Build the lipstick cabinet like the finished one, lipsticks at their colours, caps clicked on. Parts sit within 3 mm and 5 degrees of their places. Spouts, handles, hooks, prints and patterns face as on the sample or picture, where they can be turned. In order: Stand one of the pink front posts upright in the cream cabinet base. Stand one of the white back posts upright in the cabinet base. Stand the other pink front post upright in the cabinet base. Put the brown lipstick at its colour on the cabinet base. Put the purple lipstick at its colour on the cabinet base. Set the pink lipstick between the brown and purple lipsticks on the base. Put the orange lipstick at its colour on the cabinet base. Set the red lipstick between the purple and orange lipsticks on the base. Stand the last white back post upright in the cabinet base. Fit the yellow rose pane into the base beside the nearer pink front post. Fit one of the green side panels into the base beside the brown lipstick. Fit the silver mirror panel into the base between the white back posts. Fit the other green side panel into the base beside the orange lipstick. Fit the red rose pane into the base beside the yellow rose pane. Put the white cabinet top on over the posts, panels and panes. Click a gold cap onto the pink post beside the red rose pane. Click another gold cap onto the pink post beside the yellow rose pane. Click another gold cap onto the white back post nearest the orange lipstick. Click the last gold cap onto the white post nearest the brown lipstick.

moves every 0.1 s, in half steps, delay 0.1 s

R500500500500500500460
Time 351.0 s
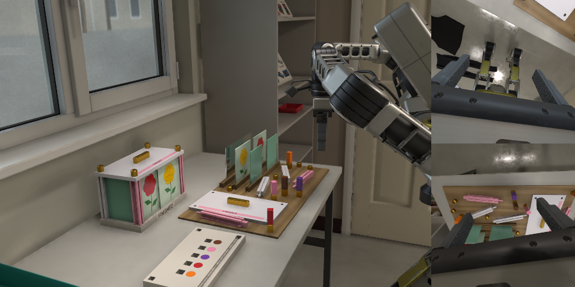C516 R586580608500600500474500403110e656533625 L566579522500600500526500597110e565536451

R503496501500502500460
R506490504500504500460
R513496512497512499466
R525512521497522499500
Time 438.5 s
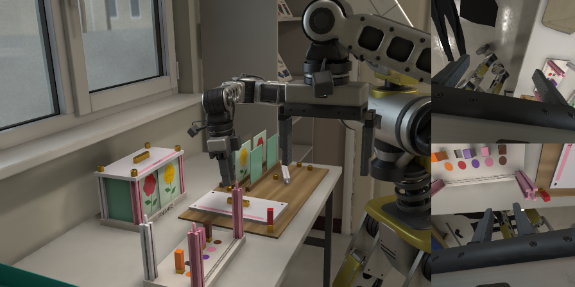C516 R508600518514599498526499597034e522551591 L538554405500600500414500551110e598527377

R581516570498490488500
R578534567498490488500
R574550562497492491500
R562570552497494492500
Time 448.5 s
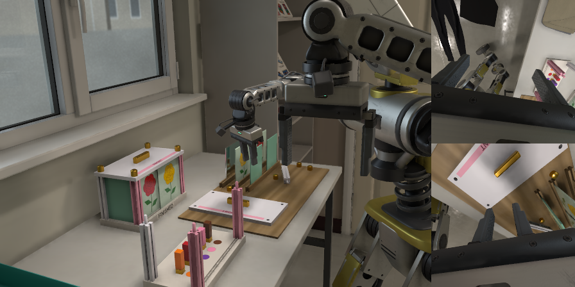C516 R526611587512597520438492578032e572555625 L538554405500600500414500551110e598527377

R552524596507466495500e610502509
R551526594507466495500e606498504
R551528594507468495500e600494493
R550530595506468493500
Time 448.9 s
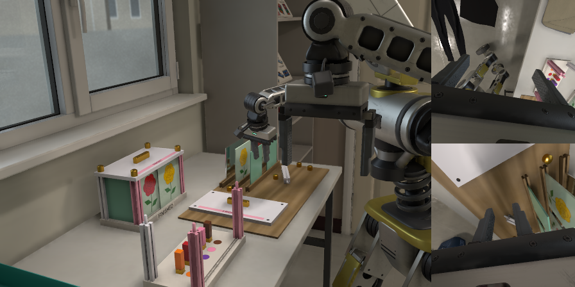C516 R537617608509596527421491560032e596555626 L538554405500600500414500551110e598527377

R550532595506468493500
R549532593506468493500
R549532593508470493500e565486478
R549534593508470493500
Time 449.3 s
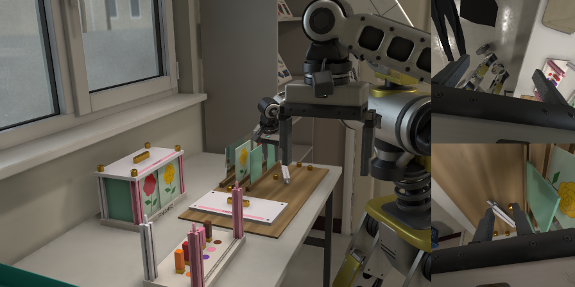C516 R547623626508594532410493542032e609552623 L538554405500600500414500551110e598527377

R551534592506468493500
R551536592508470493500
R547540587507472491500e524492489
R540546575505476492500e509504497
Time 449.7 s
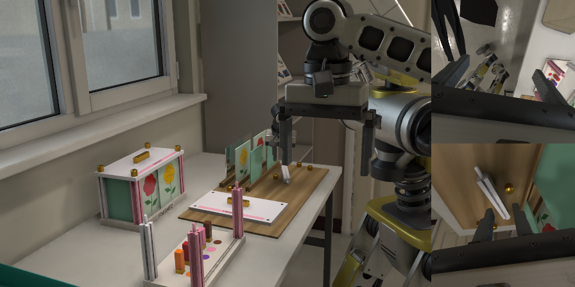C516 R559632649505592539402497518032e620548618 L538554405500600500414500551110e598527377

R530548559506480493500e500510500
R517542534503488497500
R507530512502496499500
R501516504
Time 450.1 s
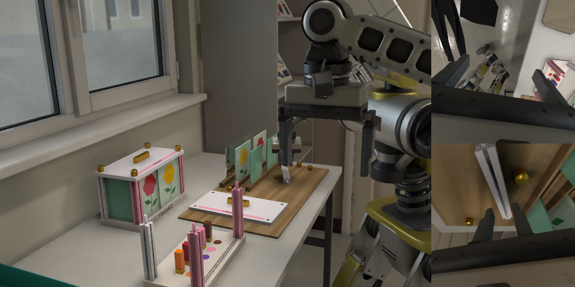C516 R564641657504591542400500508032e619550618 L538554405500600500414501551110e598528377

hold
hold
hold
R500506500
R500516500
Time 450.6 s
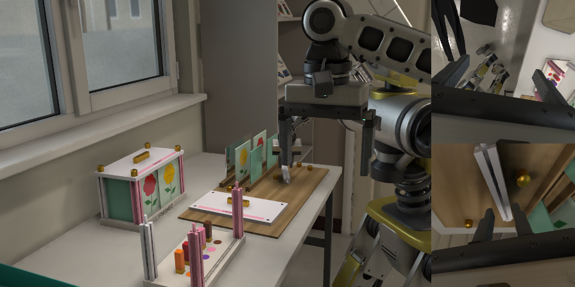C516 R564643657503591542400500508032e618551618 L538554405500600500414500551110e598528377

R500528500
R500536500
R499530498
R500520500
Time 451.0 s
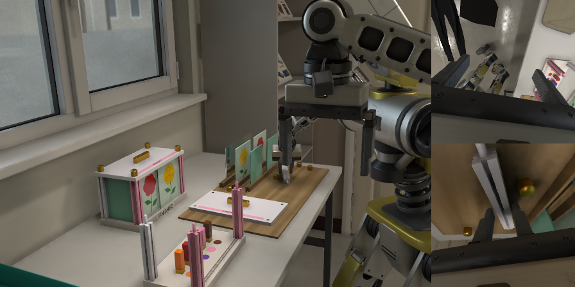C516 R564649657504590542400500509032e616553620 L538554405500600500414500551110e598528377

hold
hold
hold
R502500499500498500468
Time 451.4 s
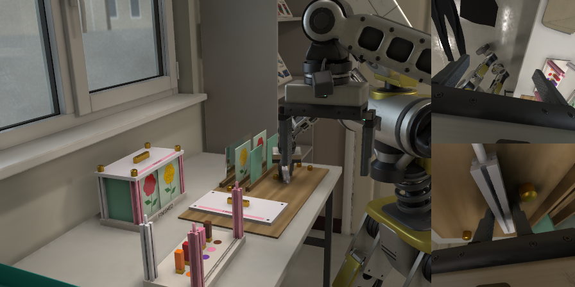C516 R564650657503590542400500509032e615554620 L538554405500600500414500551110e598528377

hold
hold
hold
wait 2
R500488500e509498497
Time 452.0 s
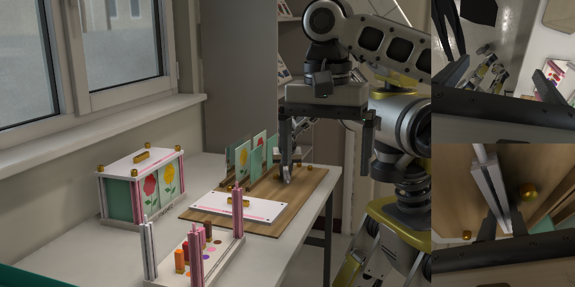C516 R564650657503590542400500508024e615553620 L538554405500600500414500551110e598528377

R500472500e512494493
R498444501e517476489
R500420500e526464484
R499402498e530456478
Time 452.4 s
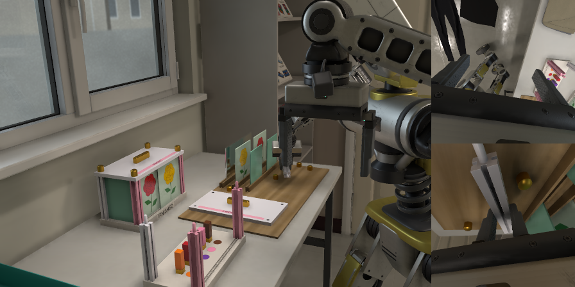C516 R564641657503591542400500508024e618551619 L538554405500600500414501551110e598528377

R497396499498502501500e528454477
R486394490494502502500e520460480
R474398482491502503500e510470488
R457412469485502506500e496486499
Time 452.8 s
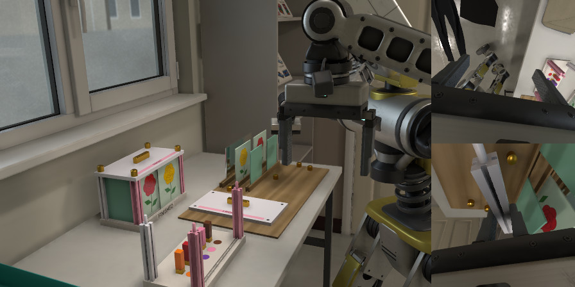C516 R561616655502592539400498509024e624540613 L538554405500600500414500551110e598528377

R440424458481502507500
R426440450476504509500
R419452442472506510500
R414458440470504511500e446514528
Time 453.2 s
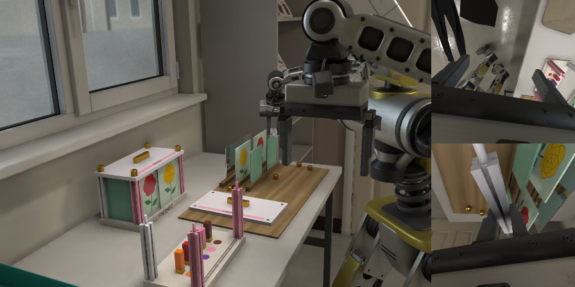C516 R546602644497598522401494513024e617539617 L538554405500600500414500551110e598528377

R411462437470504511500e443524530
R412466434468506512500
R412470434468506512500
R414474429468506512500
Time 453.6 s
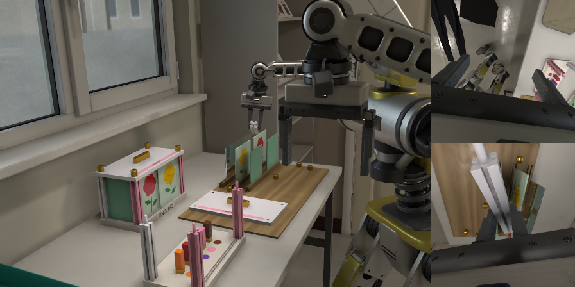C516 R526594630489599499402489518024e604544623 L538554405500600500414500551110e598528377

R418480421467506510500
R420488416466504511500
R425498412466504511500
R432508408466506511500
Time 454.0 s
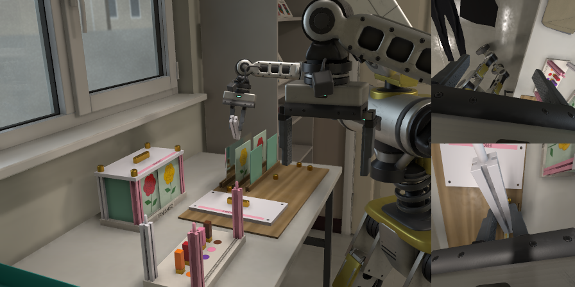C516 R509591612481595474404488525024e591547626 L538554405500600500414500551110e598528377

R437514404465506509500
R443522404465506509500
R450532403467504508500
R459538404467504508500
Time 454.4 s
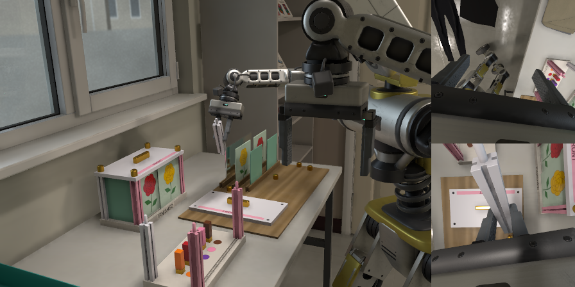C516 R496596591474584452406489532024e582551626 L538554405500600500414500551110e598528377

R465544404469504507500
R469548405470504507500
R472550406470504507500
R475552407470502507500
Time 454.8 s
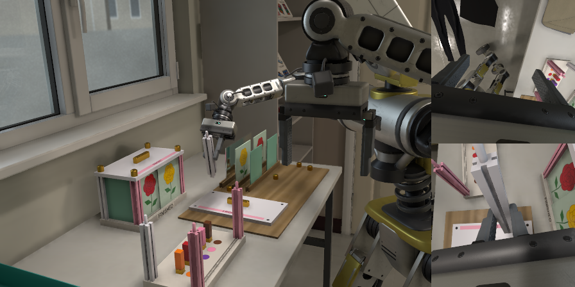C516 R488606570468569435407493537024e573554625 L538554405500600500414500551110e598528377

R475552407470502507500
R473554410472502506500
R474554412472502506500
R478552423476502504500
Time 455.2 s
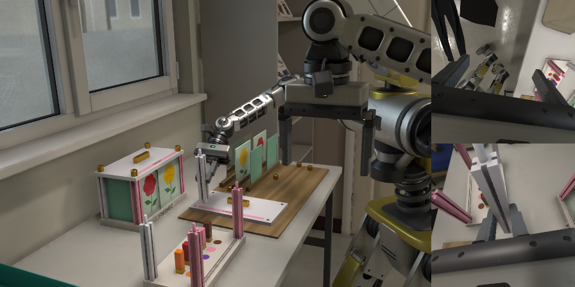C516 R482617550465551422408498539024e560559622 L538554405500600500414500551110e598528377

R484548440480502503500
R491540463488502502500
R495528481494502502500
R500514494
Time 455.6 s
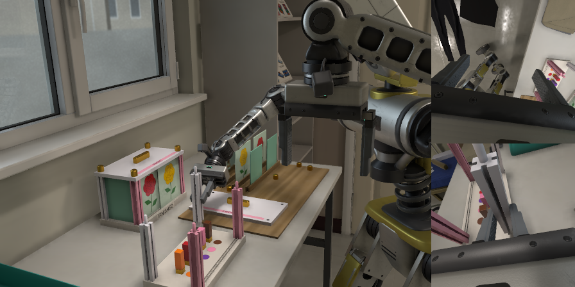C516 R479626541463542417409500541024e553566618 L538554405500600500414500551110e598528377

R500504500
hold
hold
R502504499500498500500
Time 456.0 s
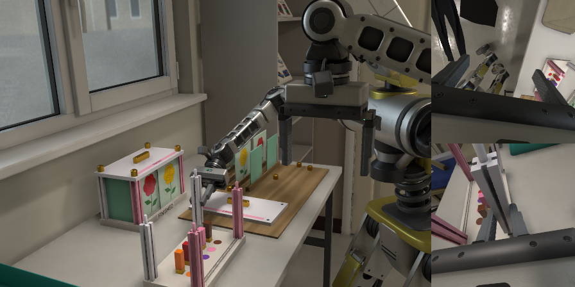C516 R479627540463542417409500541024e552566618 L538554405500600500414500551110e598528377

R503510501
R501512502
R500512500
R500512500502500499500
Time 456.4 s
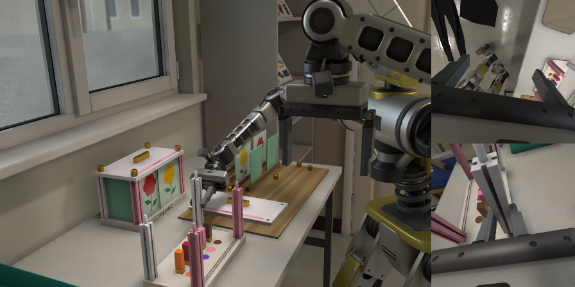C516 R480629541464542417408500540024e552567618 L538554405500600500414500551110e598528377

R500510500
R500510500
hold
hold
R501514502e492498496
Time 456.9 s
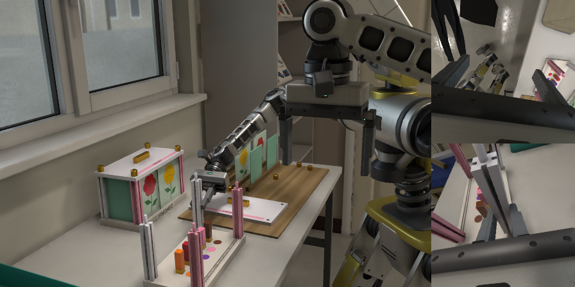C516 R480629541464543417408500540024e552567618 L538554405500600500414500551110e598528377

R501522502
R500530500503500497500
R500536500505500496500
R503538501508500497500
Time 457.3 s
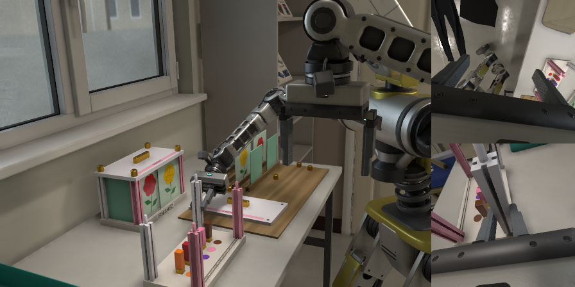C516 R479631541464543417408500540024e550568617 L538554405500600500414500551110e598528377

R503536501
hold
hold
R503526501
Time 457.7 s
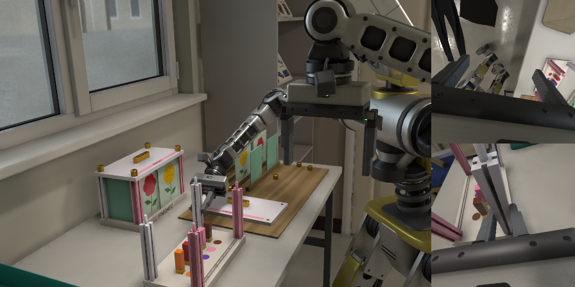C516 R479633541464543417408500540024e550568616 L538554405500600500414500551110e598528377

R503520501505500496500
R503516501503500497500
R503510501
R503510501501500497500
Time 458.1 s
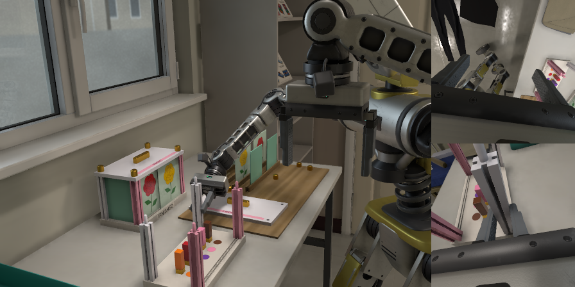C516 R479633541464543417408500540024e550568617 L538554405500600500414500551110e598528377

hold
hold
R503508501502500499500
R503508501500500500500
hold
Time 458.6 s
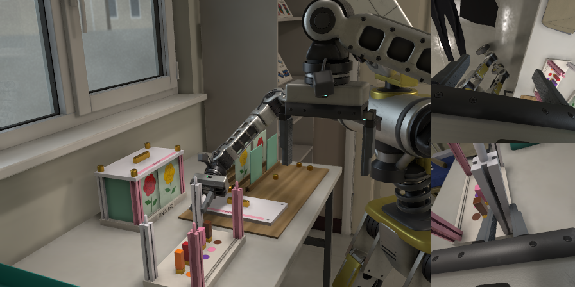C516 R479633541464542417408500540024e550568617 L538554405500600500414500551110e598528377

hold
R503504501
R503502501502500499516
hold
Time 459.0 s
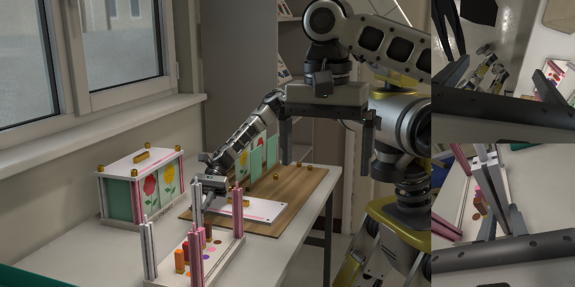C516 R480633541464542417408499540035e550568617 L538554405500600500414500551110e598528377

hold
hold
R501498502
R503492508
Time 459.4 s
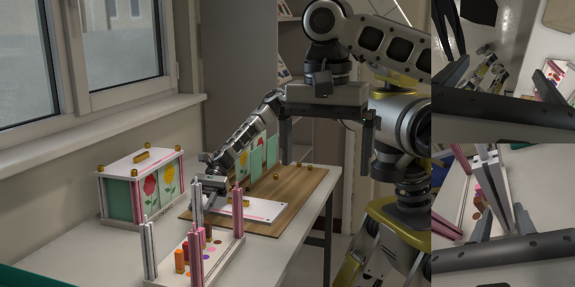C516 R480633541464542417408499540040e551568617 L538554405500600500414500551110e598528377

R506482515
R509470520
R511460524
R511464530503500497500
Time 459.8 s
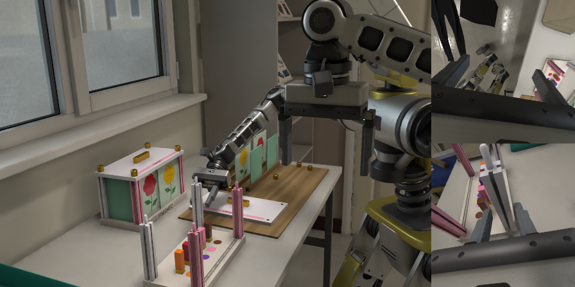C516 R482626545464542417408499540040e555564620 L538554405500600500414500551110e598528377

R514472539509500495484
R521476558512502493500
R529476579518502491500
R536476591522500490500
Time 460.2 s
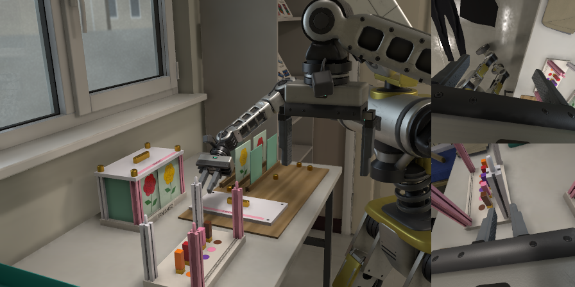C516 R486621558465552422409500541024e565558624 L538554405500600500414500551110e598528377

R537478595522502490500
R538480597522502490500
R536480600524500489500
R536480600524502489500e548480504
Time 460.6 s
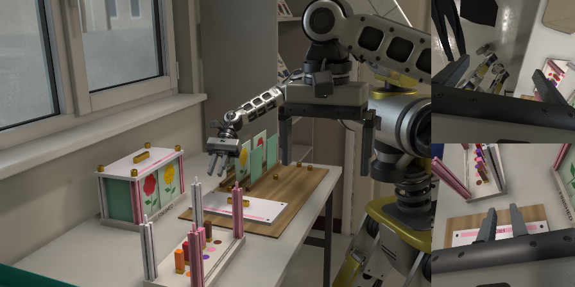C516 R495616579469567433409500542024e577551626 L538554405500600500414500551110e598528377

R536480600524502489500
R536480600522502490500
R536480600524502489500
R538480599524502489500
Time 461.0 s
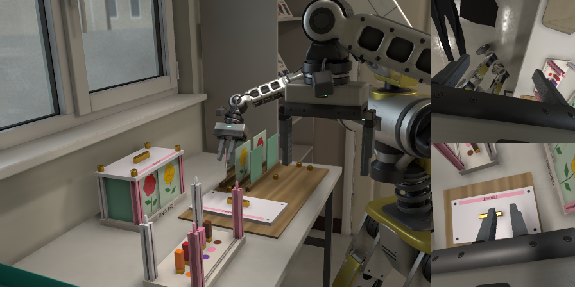C516 R503611601474580446410500544024e586546626 L538554405500600500414500551110e598528377

R538478599524502489500
R536478600524502489500
R536480600524502489500
R537482601524502489500
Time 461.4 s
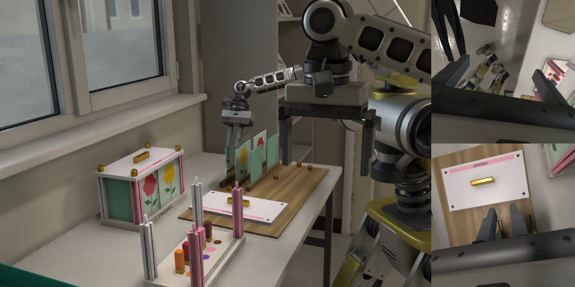C516 R512606623480590462411499545024e591542625 L538554405500600500414500551110e598528377

R536488600522502490500e506494498
R534500586521502492500e503502501
R527512567517502494500
R515520541
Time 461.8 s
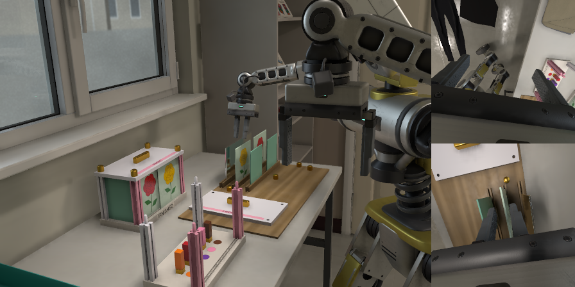C516 R519606642485596476411498546024e591541625 L538554405500600500414500551110e598528377

R506524517504500499500
hold
R500504500502500499500
hold
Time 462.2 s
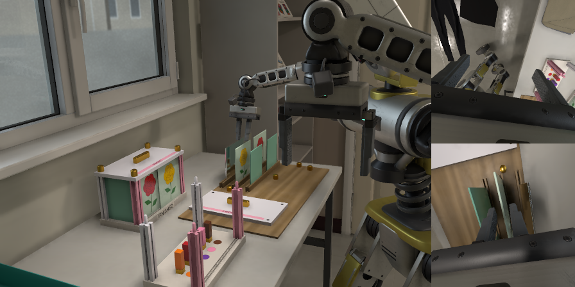C516 R520609644486597478411498546024e591541625 L538554405500600500414500551110e598528377

hold
R497514499499500498500
R498530501
R498552501
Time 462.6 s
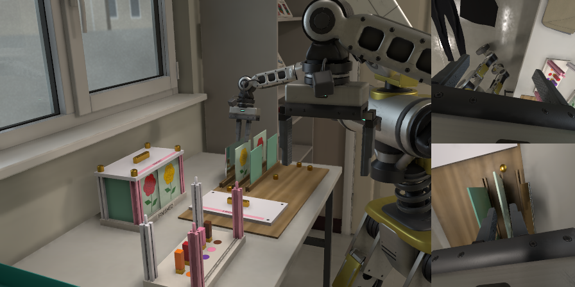C516 R520612644487597478411499546024e590542625 L538554405500600500414500551110e598528377

R498562501
R498554501
R500538500
R502518499
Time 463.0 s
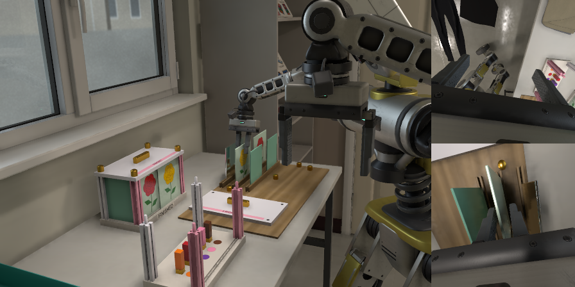C516 R519623644487597478411499547024e587545625 L538554405500600500414500551110e598528377

R500506500
hold
R500500500500500500476
hold
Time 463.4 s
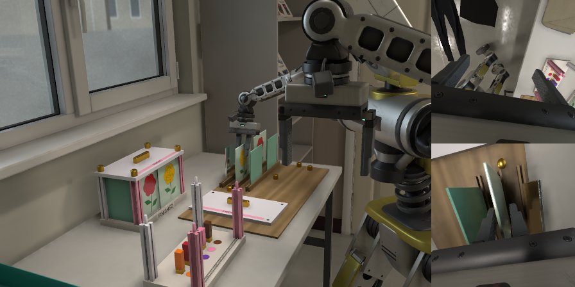C516 R519624644487597478411499546010e586545625 L538554405500600500414500551110e598528377

hold
hold
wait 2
R500486500
R500468500
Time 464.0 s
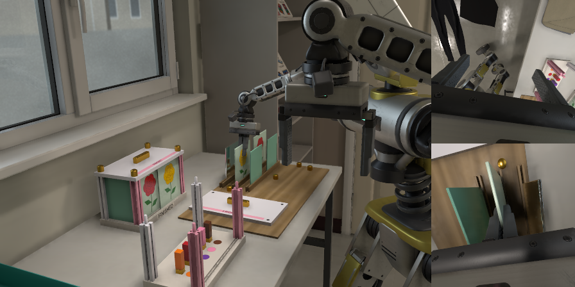C516 R520623644487597478412499547004e587544625 L538554405500600500414501551110e598528377

R500444500500500500500
R499422498
R497408492498500501500
R491404482494500502500
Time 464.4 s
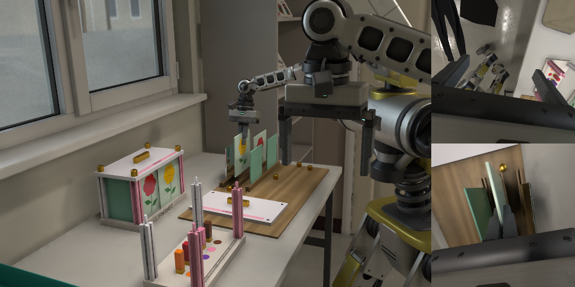C516 R519608643487597477412499547004e590541625 L538554405500600500414501551110e598528377

R477416455486498503500
R464430430479498506500
R454448410475498507500e487516505
R451460401473498508500
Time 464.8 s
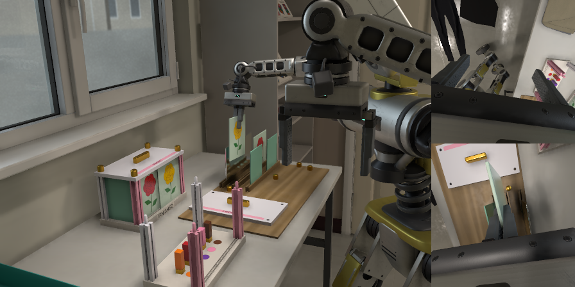C516 R512592629484592464411502546004e589541625 L538554405500600500414500551110e598528377

R448468400471498508500
R450470399470498507500
R450470397473498508500
R452472398475498507500
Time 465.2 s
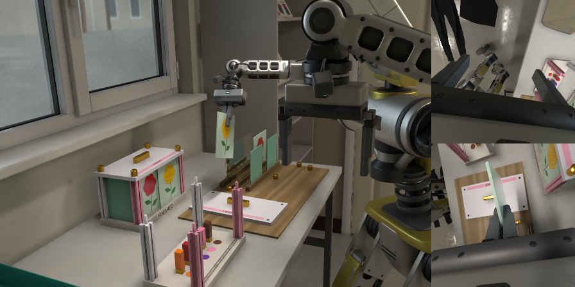C516 R501585607480582446410506543004e583545625 L538554405500600500414501551110e598528377

R458470398477498506500
R464472396481498505500
R470472396487498505500
R477472396492498503500
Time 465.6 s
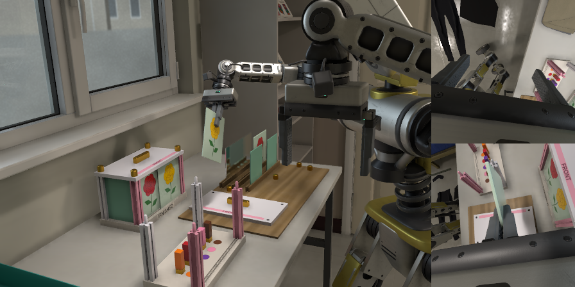C516 R493579584478572435409509541004e576548625 L538554405500600500414501551110e598528377

R483472395
R489474393503500501500
R496476395506498500500
R503476397510498498500
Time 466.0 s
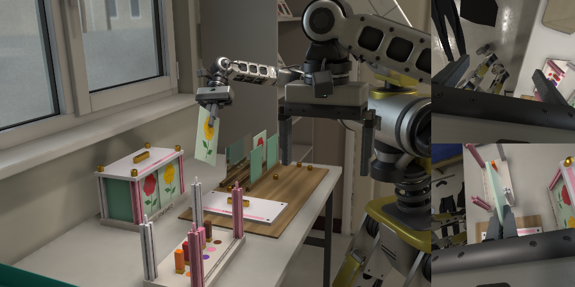C516 R490573561478574436409508540004e566553624 L538554405500600500414501551110e598528377

R510478398516500496500
R516480398521500494500
R520480399523500494500e390520438
R523480400525500493500e391504425
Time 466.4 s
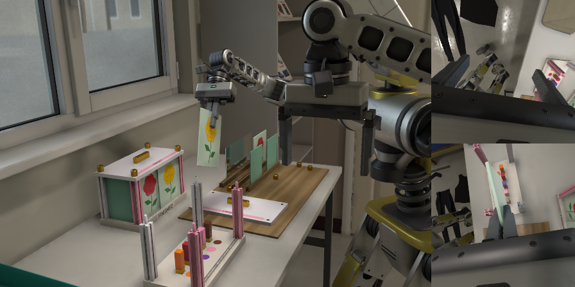C516 R493569539481583448409505540004e544560614 L538554405500600500414501551110e598528377

R526482401527500492500e395486411
R526488401527498492500
R524508404527498492500
R522532413525500493500e444474416 Le501500502
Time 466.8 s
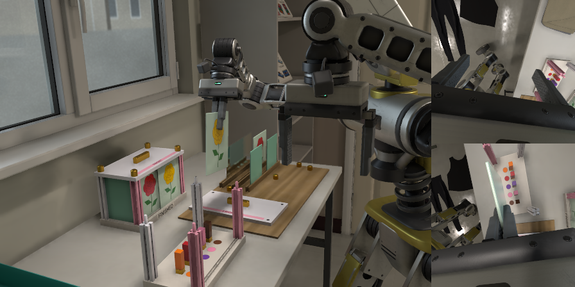C516 R498567518487593467408502540004e523556593 L538554405500600500414500551110e598527377

R516564434518500496500e470488447
R513588459509500497500
R508604480
R502610493502500499500
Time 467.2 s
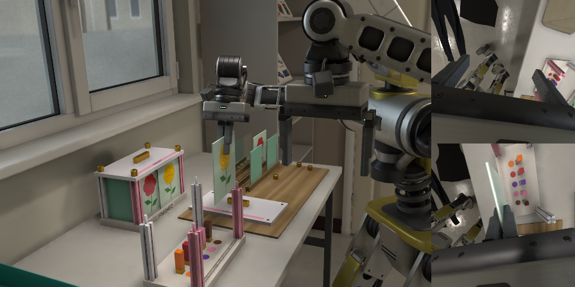C516 R501585507489596476409500541004e519559586 L538554405500600500414500551110e598527377

R500610500
R501608502
R501600502e516556509
R500590500e514544508
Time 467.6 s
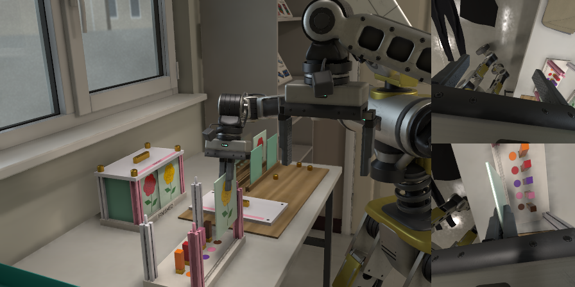C516 R501609507489597476409500541004e522571589 L538554405500600500414500551110e598527377

R500564500e510530505
R500538500e505516502
R500516500
hold
